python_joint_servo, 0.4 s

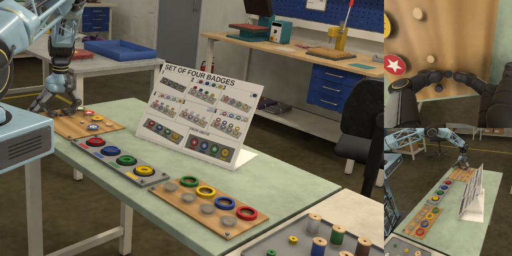R joints -17 70 31 66 -36 53 -99, 772 455 3, 0 0 -100, -88 48 1, 22, tips 0 -24 158, 30 125 157, 0 21 160, -30 122 159. Torso joints 606. Camera -482 -787 615, 83 43 -34, 49 -87 9
arm.servo_j([-0.292, 1.215, 0.537, 1.156, -0.634, 0.930, -1.728])
arm.gripper.move(0.022)
arm.move_thumb(0.000, -0.024, 0.158)
arm.move_index(0.030, 0.125, 0.157)
arm.move_middle(0.000, 0.021, 0.160)
arm.move_ring(-0.030, 0.122, 0.159)
torso.move(0.606)

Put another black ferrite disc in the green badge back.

arm.servo_j([-0.293, 1.215, 0.537, 1.155, -0.634, 0.930, -1.728])
arm.gripper.move(0.014)
arm.move_thumb(0.000, -0.019, 0.158)
arm.move_index(0.030, 0.125, 0.156)
arm.move_middle(0.000, 0.017, 0.160)
arm.move_ring(-0.030, 0.124, 0.157)
